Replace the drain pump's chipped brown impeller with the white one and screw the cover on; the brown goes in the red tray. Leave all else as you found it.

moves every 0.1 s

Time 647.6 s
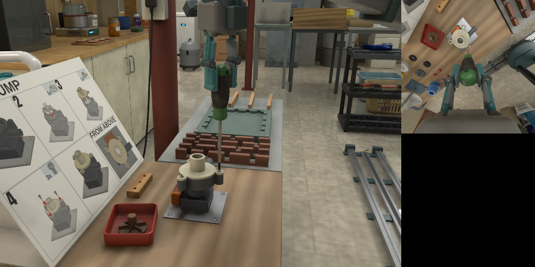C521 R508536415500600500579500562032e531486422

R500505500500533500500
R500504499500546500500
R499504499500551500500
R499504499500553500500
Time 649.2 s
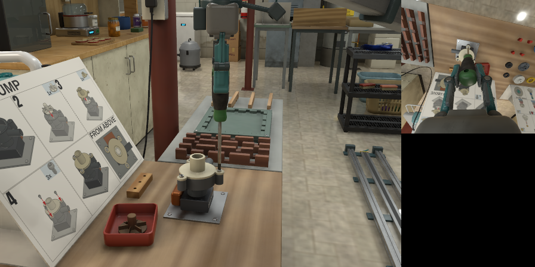C521 R508537416500600500496500400032e531487422

R500504500500554500500
R500504500499554500500
R499504500499552500500
R499504500500543500500
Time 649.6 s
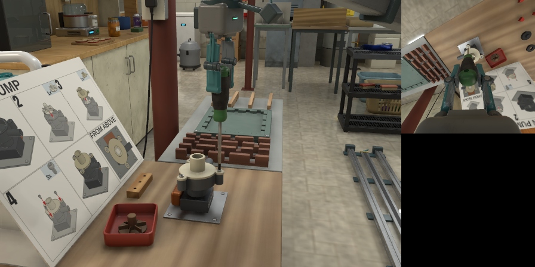C521 R508537416500600500440500420032e531487422

R499504500500532500500
R500504500500524500500
R499500500500499500500
R499500500500492500500
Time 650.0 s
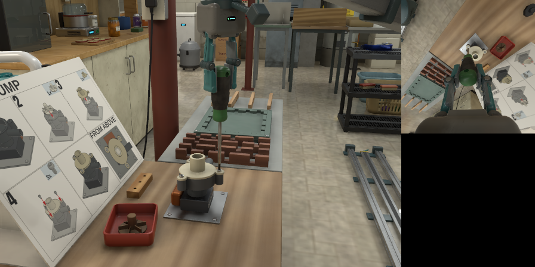C521 R508537416500600500421500439032e531487422

hold
hold
hold
R500497500
